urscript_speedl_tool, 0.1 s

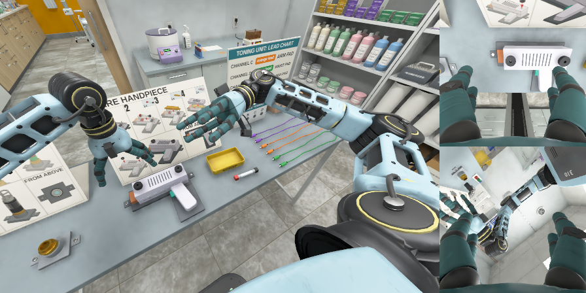R -51 223 264, -71 10 -69, 51 -61 -61, 112, tips 19 -66 131, 19 66 131, -19 66 131, -19 -66 131. L -257 367 274, 0 100 0, 87 0 49, 112, tips 19 66 131, 19 -66 131, -19 -66 131, -19 66 131. Base. Camera 535, 0 72 70, 100 0 0

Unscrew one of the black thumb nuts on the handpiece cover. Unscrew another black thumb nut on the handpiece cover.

speedl(in_tool([0.164, -0.193, 0.097, 0.94, 1.39, 0.56]), a=5) # right
rq_move(0) # right
set_thumb([0.000, 0.000, 0.000]) # right
set_index([0.000, 0.000, 0.000]) # right
set_middle([0.000, 0.000, 0.000]) # right
set_ring([0.000, 0.000, 0.000]) # right
speedl(in_tool([0.000, 0.000, 0.000, 0.00, 0.00, 0.00]), a=5) # left
rq_move(0) # left
set_thumb([0.000, 0.000, 0.000]) # left
set_index([0.000, 0.000, 0.000]) # left
set_middle([0.000, 0.000, 0.000]) # left
set_ring([0.000, 0.000, 0.000]) # left
set_base([0.000, 0.000, 0.00])
